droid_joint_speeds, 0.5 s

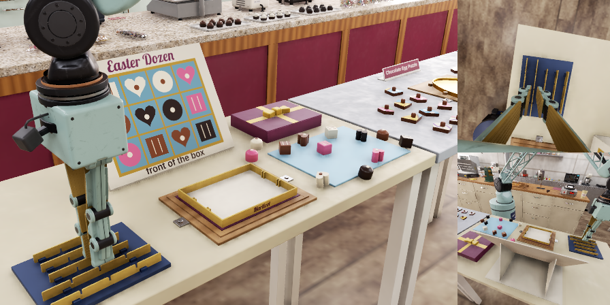R joints 23 47 78 0 55 -25, 871 -359 62, 0 0 -100, 3 -100 0, 16. Torso joints 41. Base. Camera 1097 243 503, -57 -71 -42, -78 63 0

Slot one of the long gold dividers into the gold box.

[0.00, 0.04, 0.03, 0.00, -0.07, 0.00, 0.91, 0.000, 0.000, 0.000, 0.000]
